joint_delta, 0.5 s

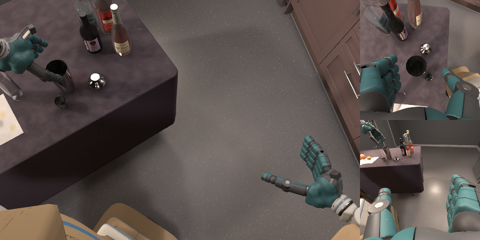R joints 32 40 43 103 -86 0, 619 -351 241, 34 85 -41, 91 -40 -9, 156, tips 0 -96 181, 43 93 184, 14 93 184, -14 93 184, -43 93 184. L joints -5 73 94 -98 61 -109, 475 559 243, 42 -15 -89, -32 -95 1, 116, tips 0 73 181, 43 -69 184, 14 -69 184, -14 -69 184, -43 -69 184. Torso joints 747. Camera 202 -123 1225, 33 15 -93, 52 -85 5

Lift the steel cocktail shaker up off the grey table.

R499500501501500500500 L514468457507472432499t500500499i500500500m500500500r500500500l500500500
